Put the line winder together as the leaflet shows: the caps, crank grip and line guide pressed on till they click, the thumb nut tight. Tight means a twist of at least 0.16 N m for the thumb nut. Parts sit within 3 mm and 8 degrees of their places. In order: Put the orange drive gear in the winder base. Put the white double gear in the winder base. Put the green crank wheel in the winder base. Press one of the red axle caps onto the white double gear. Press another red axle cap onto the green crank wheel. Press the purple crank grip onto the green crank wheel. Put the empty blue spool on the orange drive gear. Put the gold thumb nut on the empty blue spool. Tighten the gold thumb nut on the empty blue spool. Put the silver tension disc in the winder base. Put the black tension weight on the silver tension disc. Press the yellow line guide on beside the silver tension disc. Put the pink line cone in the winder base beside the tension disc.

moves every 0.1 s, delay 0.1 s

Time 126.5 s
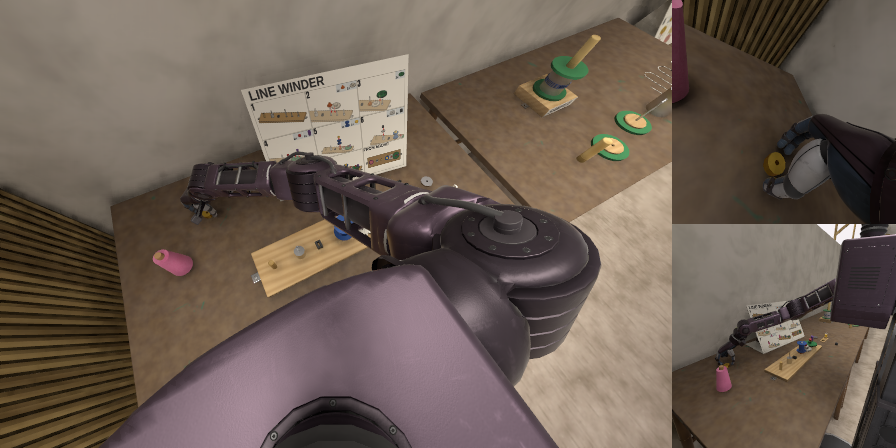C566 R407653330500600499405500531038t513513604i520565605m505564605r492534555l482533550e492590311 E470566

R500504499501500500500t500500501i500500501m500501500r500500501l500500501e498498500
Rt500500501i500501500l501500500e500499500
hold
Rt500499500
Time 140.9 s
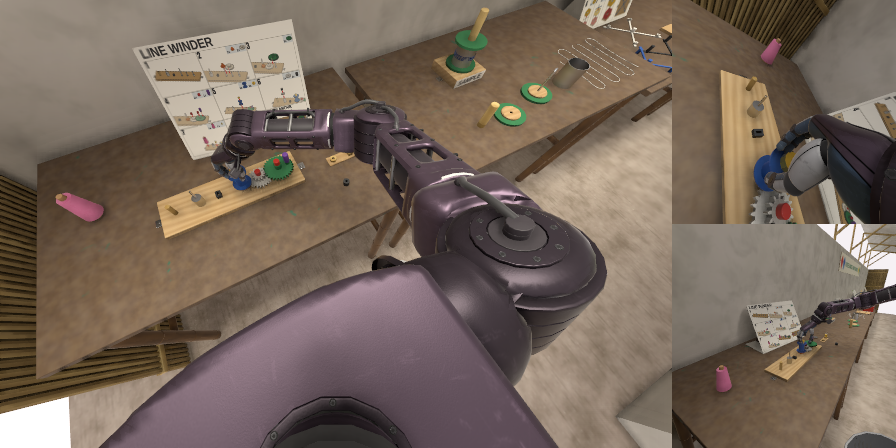C566 R433633348499600500405499530033t513518604i520561605m507567606r491534555l482533550e520580330 E470566

R505501529m499491498
R487501524m500492499
R475500507i499492499m500498500
R480499487i500498500m500501500
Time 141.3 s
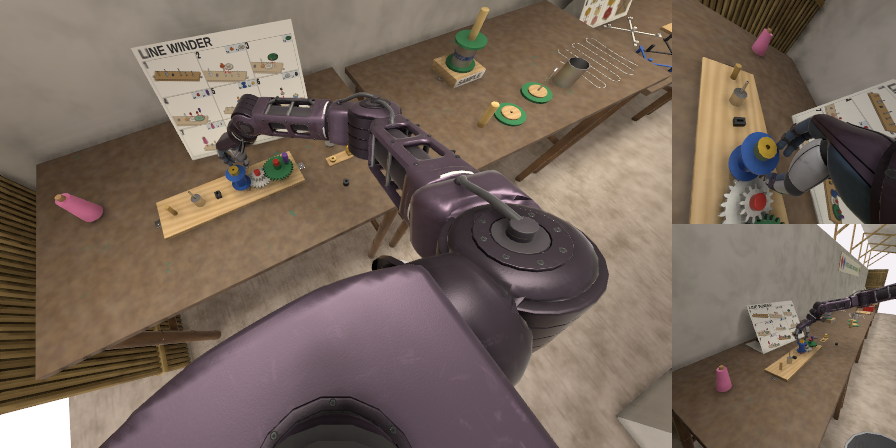C566 R431634358500600500405500531030t513518604i520562605m505560605r491534555l482533550e517578330 E470566

R488499473
R488499470m500501500
R494499471t507503500i500501500
R512499475t508507500
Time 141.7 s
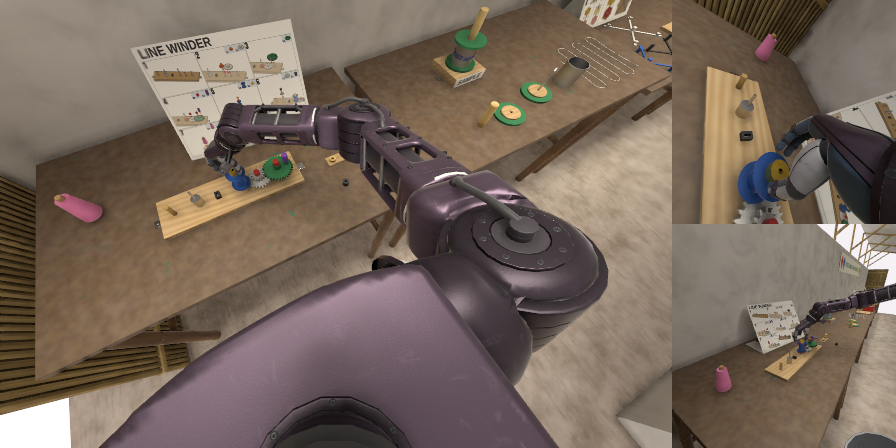C566 R426634350500600500405500531037t509511605i520560605m505561605r491534555l482533550e513578329 E470566

R525500491t503505500
R522500511t500501500
R509499519
R503500516t499499500
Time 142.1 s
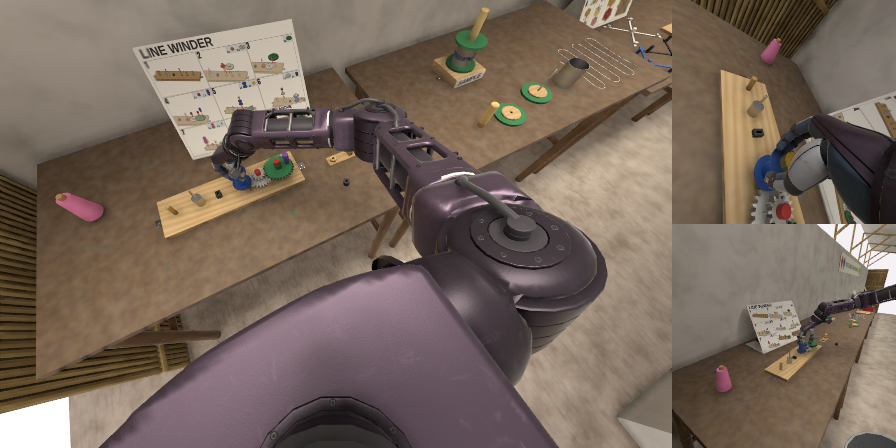C566 R433633350500600500405499530034t513518604i520561605m507568606r491534555l482533550e520579331 E470566

Rm498491499
Ri500499500m499491498
Ri499498500m499491498
Ri499497500m499490498
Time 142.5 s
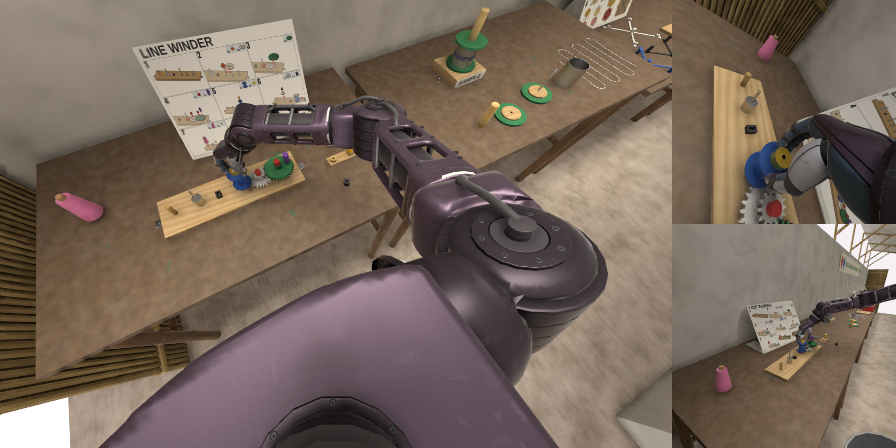C566 R433633351500600500405500530034t513518604i521564605m505566606r491534555l482533550e521579331 E470566

R505501503i499496500
R512501512m500489497e506495503
R515502521500501499500i499495500m500488497
R499502523i499492499m500489497
